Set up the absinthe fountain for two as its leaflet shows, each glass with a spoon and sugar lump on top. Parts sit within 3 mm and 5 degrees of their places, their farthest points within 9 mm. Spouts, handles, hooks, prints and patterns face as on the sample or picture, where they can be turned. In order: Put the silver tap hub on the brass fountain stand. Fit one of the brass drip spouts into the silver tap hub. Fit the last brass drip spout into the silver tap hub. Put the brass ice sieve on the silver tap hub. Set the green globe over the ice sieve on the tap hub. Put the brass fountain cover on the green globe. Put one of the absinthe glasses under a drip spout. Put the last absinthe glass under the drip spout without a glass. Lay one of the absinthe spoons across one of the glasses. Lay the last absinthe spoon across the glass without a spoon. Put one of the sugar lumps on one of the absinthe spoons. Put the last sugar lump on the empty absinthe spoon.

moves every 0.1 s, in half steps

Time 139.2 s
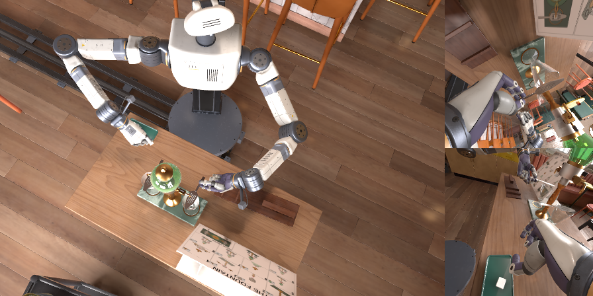C568 R437897423532592521565495424026t516519607i516575608m506544574r490540565l479539559e360842498 L499879363401500515500400500000t515461624i523448625m506449625r490457556l478459551e596877419

R427538555527500479500
R442532545524500484500
R458524533518500489500 Lt500488496r500499500
R475514520510498495500
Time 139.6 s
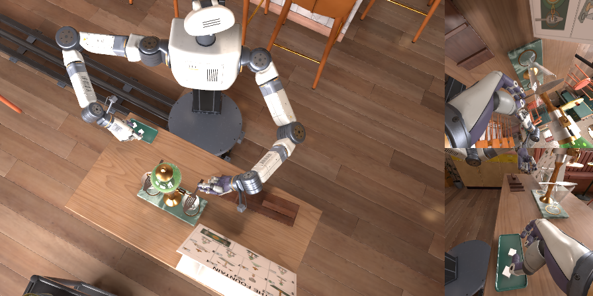C568 R425903434543583535564499423026t516519607i516575608m506544574r490540565l479539559e361843508 L499879361401500515500400500000t515461624i523448625m506449625r490457556l478459551e594877419

hold
hold
R501500498500500500500
hold
R500500500
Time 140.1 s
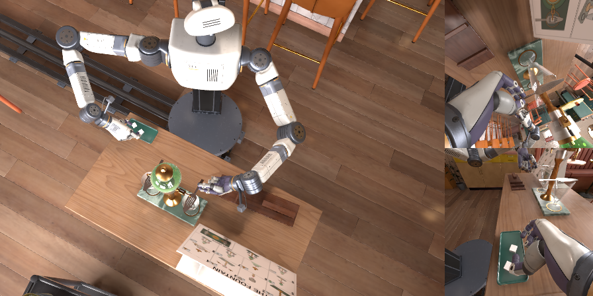C568 R424904435544582537564500424026t516519607i516575608m506544574r490540565l479539559e361843508 L499879361401500514500400500000t515461624i523448625m506449625r490457556l478459551e594877419

hold
Rt501498504i499503505
Rt502491513i498513514
Rt502480516i498523515
Rt497475512i500525509
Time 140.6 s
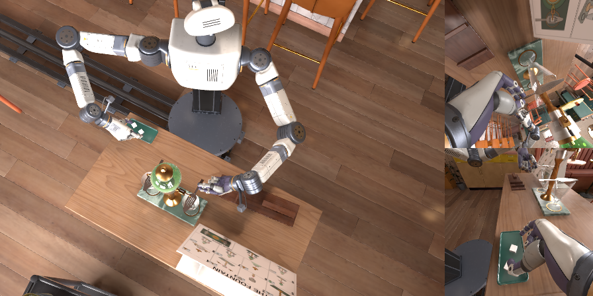C568 R424904435544582537564500424050t518504622i514595624m506544574r490540565l479539559e361843508 L499879361401500514500400500000t515461624i523448625m506449625r490457556l478459551e594877419

Rt498480504i501515502
Rt498489499i501506499
Rt499495499
hold
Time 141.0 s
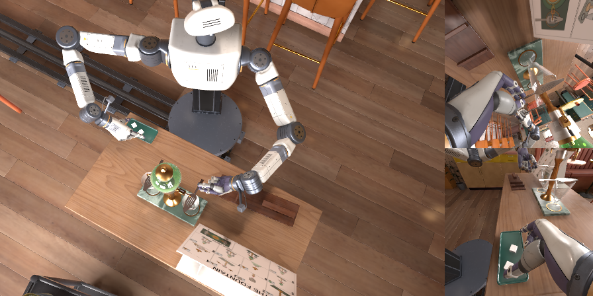C568 R424904435544582537564500424070t515488623i515602625m506544574r490540565l479539559e361843508 L499879361401500514500400500000t515461624i523448625m506449625r490457556l478459551e594877419

Ri500503499
hold
Rt500516502i500489501 L500500500498500499500
Ri500488501 L501502498497500497500
Rt500514500i500488500 L501502498495500496500
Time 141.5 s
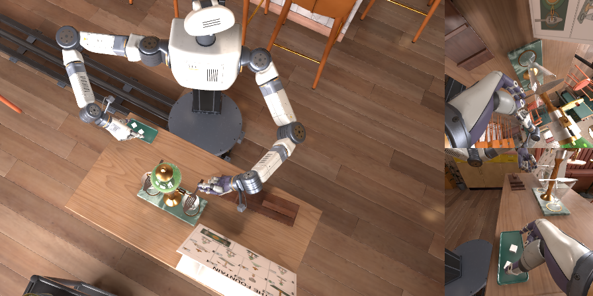C568 R424904435544582537564500424054t515500625i515593626m506544574r490540565l479539559e361843508 L499880361401501514500400501000t515461624i523448625m506449625r490457556l478459551e595877419

Rt500509499i500491499 L500504500493500496500
Rt500511500i500489500 L500504500491500495500
Rt500514500i500488500 L500506500491500495500
Rt500512500i500488500 L500508500495500496500
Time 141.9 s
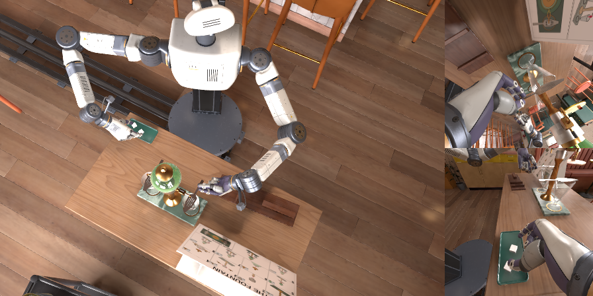C568 R424904435544582537564500424034t515513625i515581625m506544574r490540565l479539559e361843508 L499881361401504514496400507000t515461624i523448625m506449625r490457556l478459551e595876419

Rt500509500i500488500 L500514500
Rt500507500i500495500 L500514500t499488496m500505498
Rt500501500i500496500
Rt500503500
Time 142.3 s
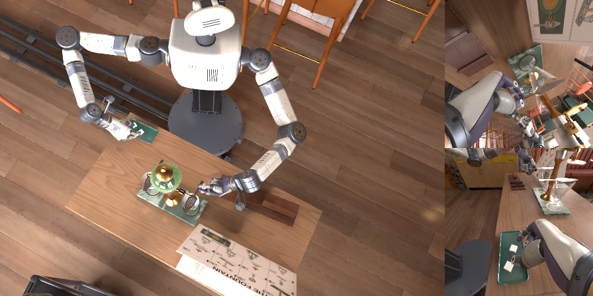C568 R424904435544582537564500424020t515522624i515571625m506544574r490540565l479539559e361843508 L499883361401506514496400507000t515460624i523448625m507448625r490457556l478459551e595877419

Ri500496499
Ri500499500
Rt500503499i500496499
Ri500499500 L500500500501502498500
Rt501500500i500501500
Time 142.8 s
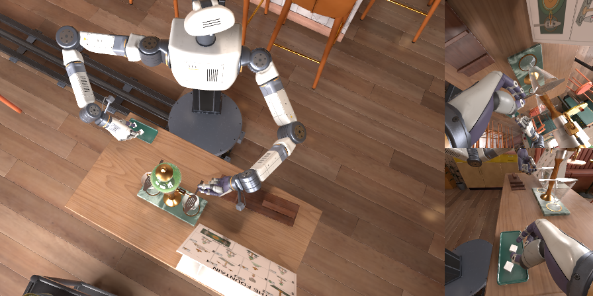C568 R424904435544582537564500424015t515526624i515567625m506544574r490540565l479539559e361843508 L499883361401506515495400507000t515460624i523448625m507448625r490457556l478459551e595877419

Rt500499501 L498500501501502498500
hold
L500500500m499506497
hold
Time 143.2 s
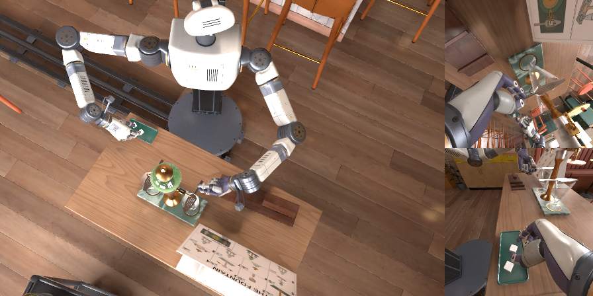C568 R424904435544582537564500424017t515525625i515569625m506544574r490540565l479539559e361843508 L499883361401507516494400507000t515460624i523448625m507448625r490457556l478459551e595877419

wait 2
Lt500490497i499505498m499505498
Lt500496499i500502499m500502499
Lt500501500i500499500m500499500
Lt500503500i500497500m500497500
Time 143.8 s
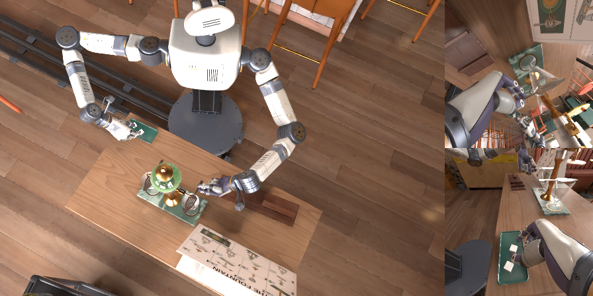C568 R424904435544582537564500424017t515525625i515569625m506544574r490540565l479539559e361843508 L499883361401507515494400507000t515462624i524447625m507448626r490457556l478459551e595877419

Lt500505500i500495500m500495500
Lt500510500i500489500m500488500r500500503l500501501
Lt500507500i500491500m500490500r500502506l501502505
Lt500504500r500501504l501501504
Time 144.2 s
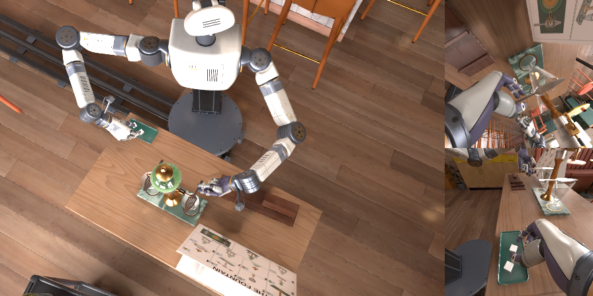C568 R424904435544582537564500424017t515525625i515569625m506544574r490540565l479539559e361843508 L499883361401507515494400507017t515470624i524438625m507438625r490457559l478460552e595877419

Lr500502505l501501503
Lr500502503l500500502
L502500501r500502503
L515500498r500500502l500500502
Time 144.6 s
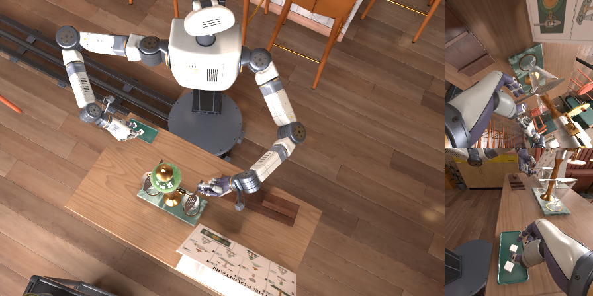C568 R424904435544582537564500424017t515525625i515569625m506544574r490540565l479539559e361843508 L499883361401507515494400507020t515471624i524436625m507436625r490460564l478460556e595877419

L531498495r500500502
L552494489494500498500l500500502
L563486486485502493500r500500501
L546476485476504490500l501500502
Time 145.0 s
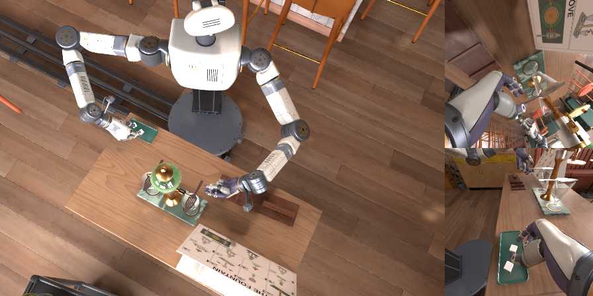C568 R424904435544582537564500424017t515525625i515569625m506544574r490540565l479539559e361843508 L508882359402509516493401511020t515471624i524436625m507436625r490460566l478461558e600875421

L522468484468504488500
L503464484464504487500
L498464485465504485500e508472494
L498464487464504487500e510470495
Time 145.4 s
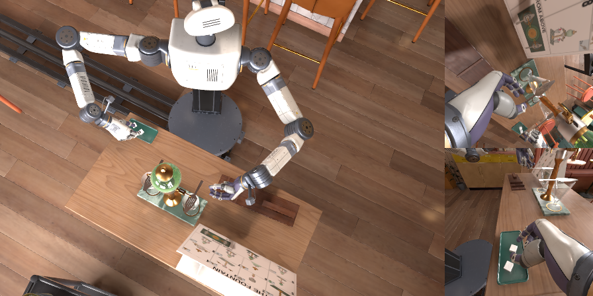C568 R424904435544582537564500424017t515525625i515569625m506544574r490540565l479539559e361843508 L511876356404522515485407535020t515471624i524436625m507436625r490460566l479461560e602870420

L498464487462504486500e509474497
L497464489462504486500
L498462487462504486500
L498464487464502487500
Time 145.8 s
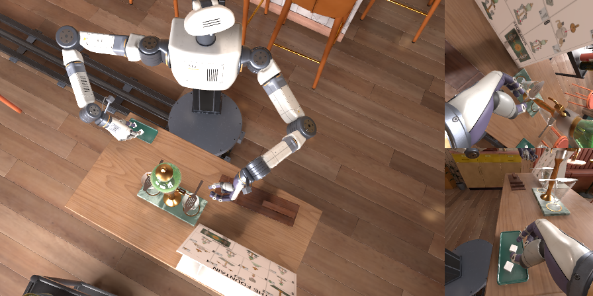C568 R424904435544582537564500424017t515525625i515569625m506544574r490540565l479539559e361843508 L510869354406533511479420556020t515471624i524436625m507436625r490460566l479461560e603865419

L498466487464502487500
L498466487462504486500
L498464487462504486500
L497464489464504487500
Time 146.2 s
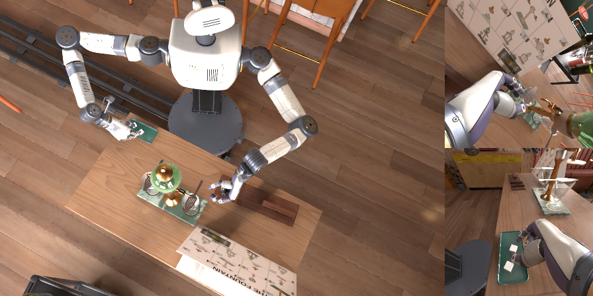C568 R424904435544582537564500424017t515525625i515569625m506544574r490540565l479539559e361843508 L510862350410545502473442577020t515471624i524436625m507436625r490460566l479461560e604862418

L497466489465504485500
L497466489462504486500
L497466489462504486500
L497466489464504487500
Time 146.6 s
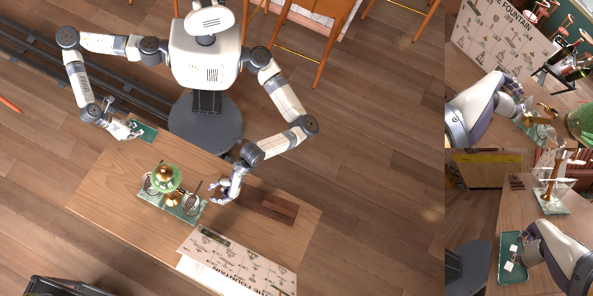C568 R424904435544582537564500424017t515525625i515569625m506544574r490540565l479539559e361843508 L510855347415553492471467590020t515471624i524436625m507436625r490460566l479461560e604859418

L497466489464504487500
L497468489466504488500
L499472489470502489500
L500480494477502493500
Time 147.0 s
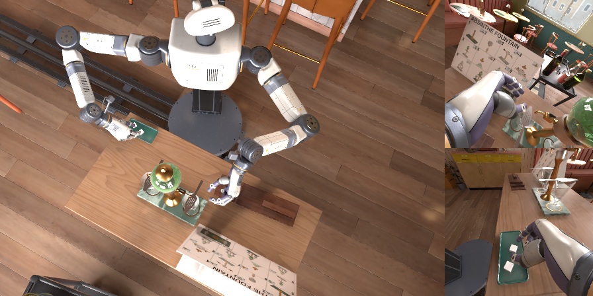C568 R424904435544582537564500424017t515525625i515569625m506544574r490540565l479539559e361843508 L510849345419557482472489595020t515471624i524436625m507436625r490460566l479461560e604858417

L499486496483502495500
hold
hold
L500500500
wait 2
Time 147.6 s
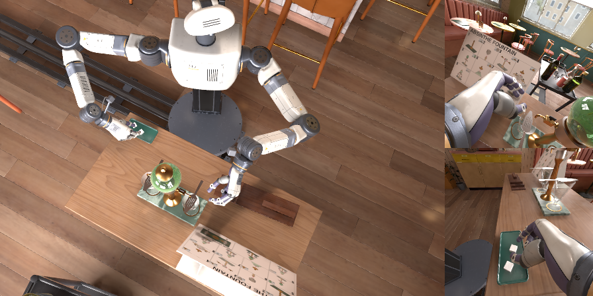C568 R424904435544582537564500424017t515525625i515569625m506544574r490540565l479539559e361843508 L509847344421557478473500596020t515471624i524436625m507436625r490460566l479461560e604858418

R507508498
R511520497
R515530498
R517534499
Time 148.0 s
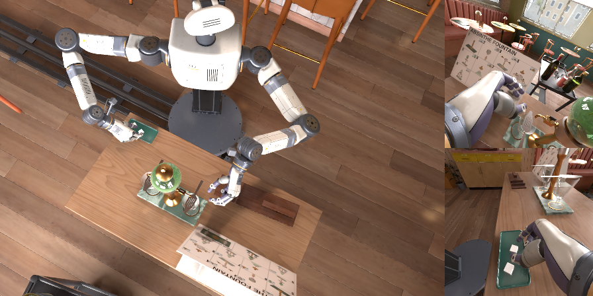C568 R426907434544582537565500424017t515525625i515569625m506544574r490540565l479539559e361843506 L510847344421557478472500596020t515471624i524436625m507436625r490460566l479461560e604858418

R512528502502500501500
R508518502t500507499i500496500
R503510503
R503508503t500506500
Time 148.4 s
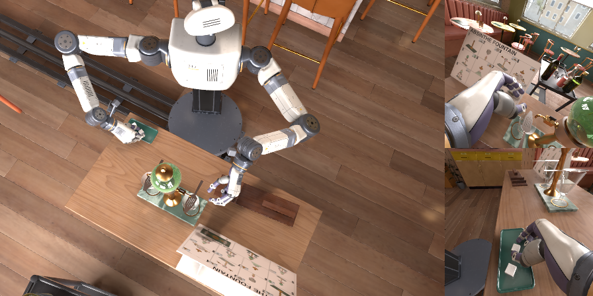C568 R428912435544582537564501424010t515530624i515566625m506544574r490540565l479539559e361843503 L510847344421557478472500596020t515471624i524436625m507436625r490460566l479461560e604858418

Rt500503500i500496500
R500502500t500503500
Rt500504500i500496500
Rt500501500i500499500
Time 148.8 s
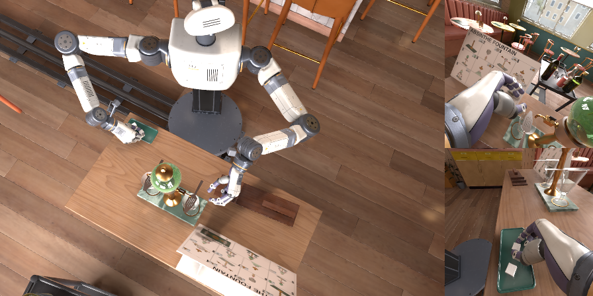C568 R428912435544582537565501424006t515532625i515564626m506544574r490540565l479539559e361843503 L510847344421557478472500596020t515471624i524436625m507436625r490460566l479461560e604858418

Rt500505498i500495498m500500498r500500499l500500499
Rt500506498i501494498m500500497r500500497l501500497
Rt500508498i501493498m500500497
R500490500m500500497r500500497
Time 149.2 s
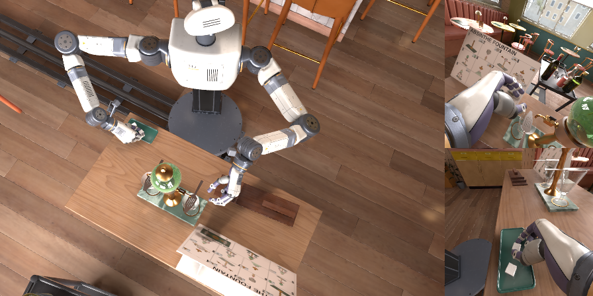C568 R428912435544582537565501424005t515533624i516563625m507544571r491540563l479539557e361843503 L510847344421557478472500596020t515471624i524436625m507436625r490460566l479461560e604858418

R500474500m500500497r500500497l500500498
R503454490500506500500t501507498m500500497l500500498
R510440474500516500500m500500497r500500497l500500498
R517438457500526500500
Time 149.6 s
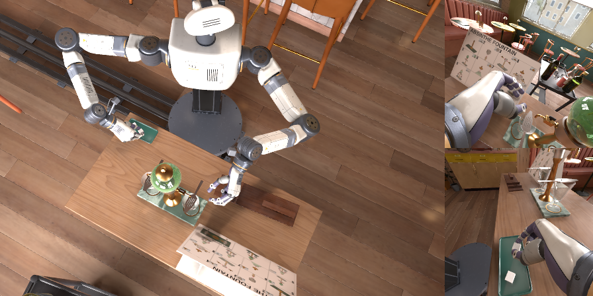C568 R429904432545582535561501420005t515533624i515563625m507544568r491540560l479539555e361842506 L510847344421557478472500596020t515471624i524436625m507436625r490460566l479461560e604858418

R521446444500534500500m500500497r499501498l500501498
R526452437500540500500
R527454433500542500500
R526456435500540500500i501493498r500502499l500501499
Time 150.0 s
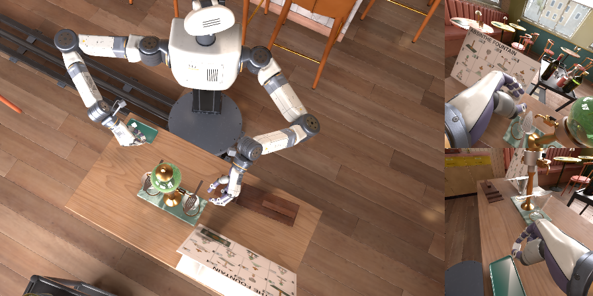C568 R434893418553582520535501406005t515533624i515563625m507544565r490541558l478540553e361842502 L510847344421557478472500596020t515471624i524436625m507436625r490460566l479461560e604858418

R526456435498540499500
R524456434499542498500
R522458434501542498500
R519462432500542500500
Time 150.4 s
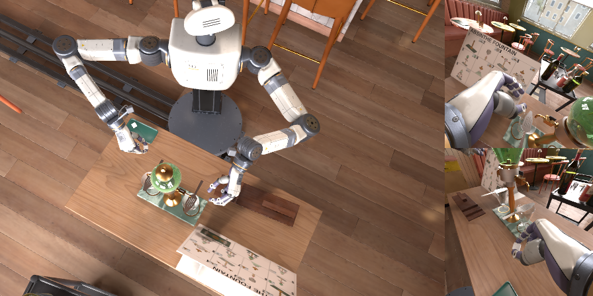C568 R439884404557582504507501400005t515533624i516563625m507544565r490542557l478541552e360841494 L510847344421557477472500596020t515471624i524436625m507436625r490460566l479461560e604858418

R513464431500542500500e504484439 Le502500501
R506466426500542500500
R501468423500542500500
R498474424500542500500
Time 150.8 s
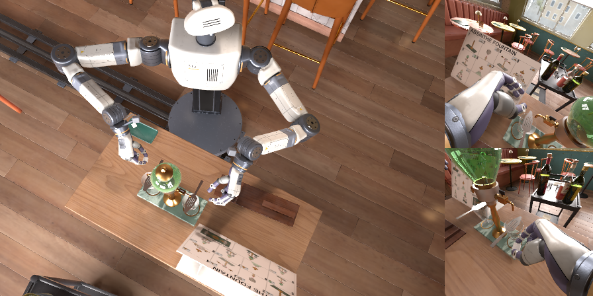C568 R440877388556582488478500402005t515533624i516563625m507544565r490542557l478541552e362838481 L510847344421557477472500596020t515471624i524436625m507436625r490460566l479461560e604858418

R494476423500542500500
R502482423498538499500
R520494429498532499500
R533504441500520500500e532484422
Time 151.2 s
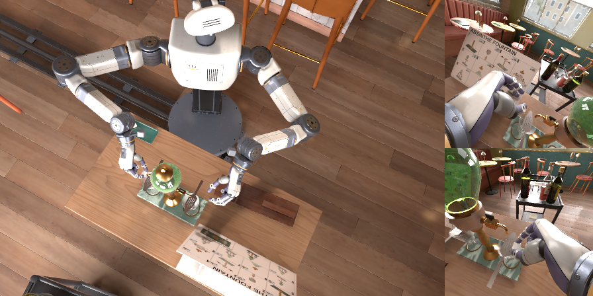C568 R442874372551582474455500411005t515533624i516563625m507544565r490542557l478541552e366836465 L509847344421557477472500596020t515471624i524436625m507436625r490460566l479461560e604858418

R535510461500510500500
R525508480
R512506495
hold
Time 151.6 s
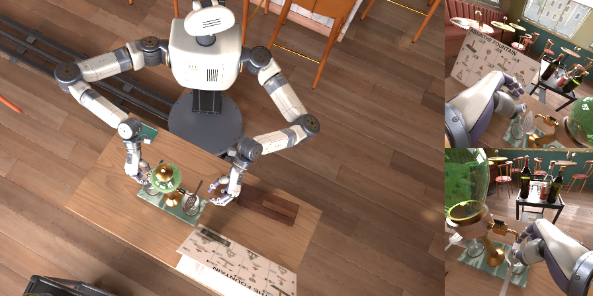C568 R446876368550582473453500412005t515533624i516563625m507544565r490542557l478541552e370834457 L510847344421557478472500596020t515471624i524436625m507436625r490460566l479461560e604858417

hold
hold
R499504504498500499500
R498510506
R498514506498502499500
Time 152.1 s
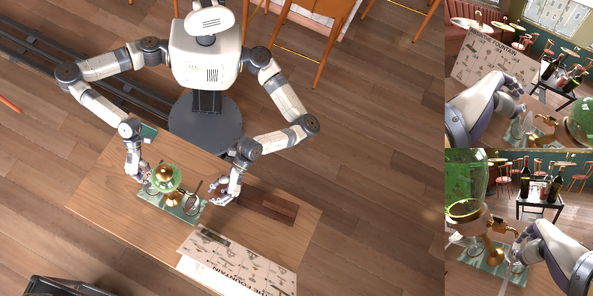C568 R446877369551582472453499412005t515533624i516563625m507544565r490542557l478541552e369835457 L510847344421557478472500596020t515471624i524436625m507436625r490460566l479461560e604858417

R499514502
hold
hold
R500500500
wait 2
Lt500501500i500498501m499501499
Lt500510502i499488503m499508494
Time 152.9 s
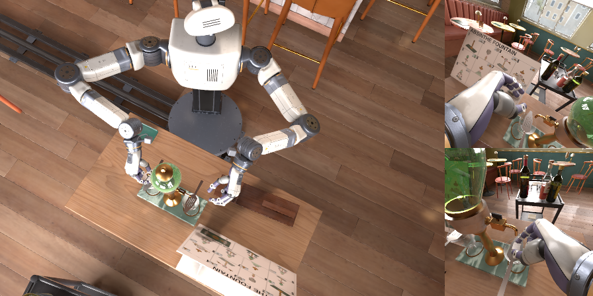C568 R446879369550582471452499412005t515533624i516563625m507544565r490542557l478541552e369836458 L510847344421557478472500596020t515471624i524435625m507436625r490460566l479461560e604858417

Lt500524502i498474502m498518477
Lt501532500i495467499m500519461
Lt500531497i495471496m499511460
Lt500520496m501501477
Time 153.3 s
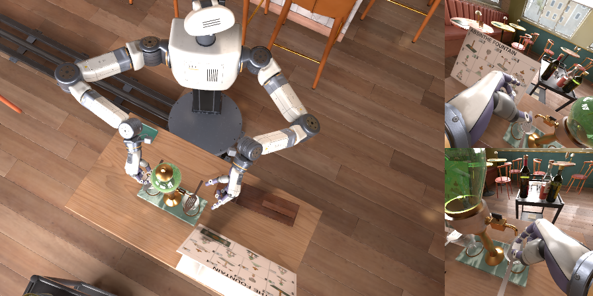C568 R446879369550582471452499412005t515533624i516563625m507544565r490542557l478541552e369836458 L510847344421557478472500596052t515497626i521405627m504456593r490460566l479461560e604858417

Li496494498m501500489
Lt500504499m501500495
hold
hold
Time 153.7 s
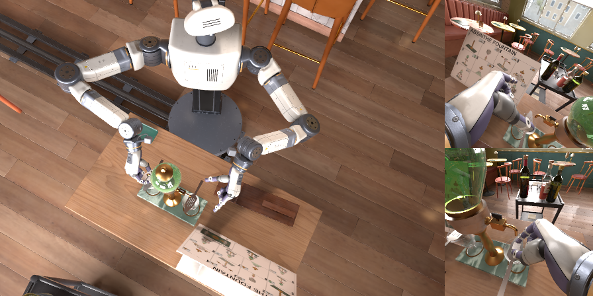C568 R446879369550582471452499412005t515533624i516563625m507544565r490542557l478541552e369836458 L510847344421557478472500596072t515513623i516395624m506456575r490460566l479461560e604858417

hold
Rt500503499i500496499 L491504510500504500500t500488501i499511501e502496501
Rt499500500i500499500 L478510525499508498500e500498500
Rt500498500i500502500 L462516543499514498500t500486501i499514501e496502499
